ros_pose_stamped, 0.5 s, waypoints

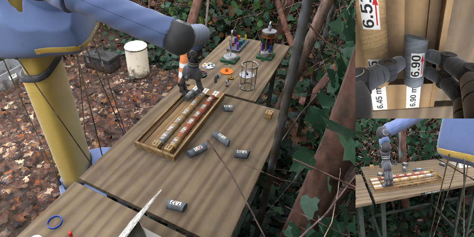R 631 6 41, -10 6 -99, -86 49 12, 28, tips 0 -25 176, 15 25 178, -15 25 178. Base. Camera 605 -1410 953, -3 79 -61, 100 1 -4
pose: {position: {x: 0.6306, y: 0.0065, z: 0.0414}, orientation: {x: 0.503, y: -0.862, z: -0.052, w: 0.029}}
gripper: {position: 0.0278}
thumb: {thumb_x: 0.0000, thumb_y: -0.0252, thumb_z: 0.1758}
index: {index_x: 0.0152, index_y: 0.0251, index_z: 0.1776}
middle: {middle_x: -0.0152, middle_y: 0.0253, middle_z: 0.1776}
base: {forward: 0.0000, left: 0.0000, turn_left: 0.000}

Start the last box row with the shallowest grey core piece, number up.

pose: {position: {x: 0.6337, y: 0.0053, z: 0.0619}, orientation: {x: 0.499, y: -0.864, z: -0.052, w: 0.029}}
gripper: {position: 0.0352}
thumb: {thumb_x: 0.0000, thumb_y: -0.0287, thumb_z: 0.1762}
index: {index_x: 0.0152, index_y: 0.0295, index_z: 0.1780}
middle: {middle_x: -0.0152, middle_y: 0.0288, middle_z: 0.1778}
